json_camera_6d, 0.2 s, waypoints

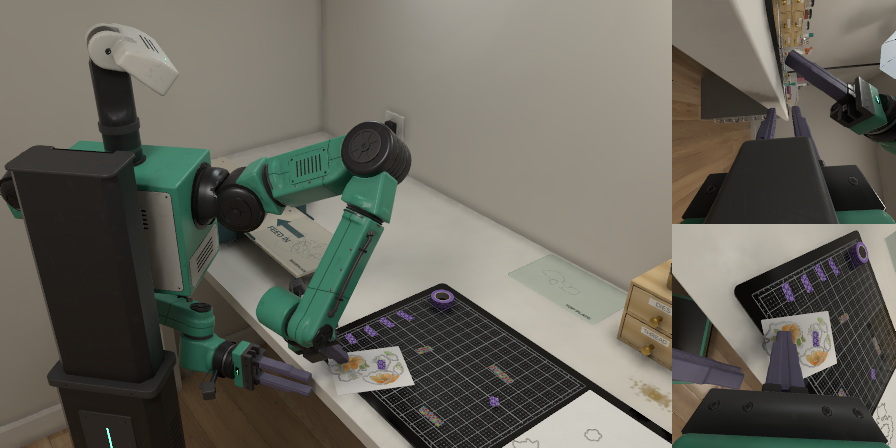R 10 246 1235, 41 47 78, 91 -31 -29, 0. L -57 287 1207, 92 20 -35, 0 -88 -48, 22. Camera 841, 0 -87 -49
{"right": {"position": [0.010, 0.246, 1.235], "rotation": [-0.102, -0.829, 0.550, 0.906, -0.305, -0.292], "gripper": 0.000}, "left": {"position": [-0.057, 0.287, 1.207], "rotation": [0.397, -0.443, 0.804, 0.004, -0.875, -0.484], "gripper": 0.022}}

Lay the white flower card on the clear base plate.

{"right": {"position": [0.020, 0.238, 1.228], "rotation": [-0.102, -0.829, 0.549, 0.906, -0.306, -0.293], "gripper": 0.000}, "left": {"position": [-0.057, 0.287, 1.206], "rotation": [0.397, -0.443, 0.804, 0.004, -0.875, -0.484], "gripper": 0.022}}
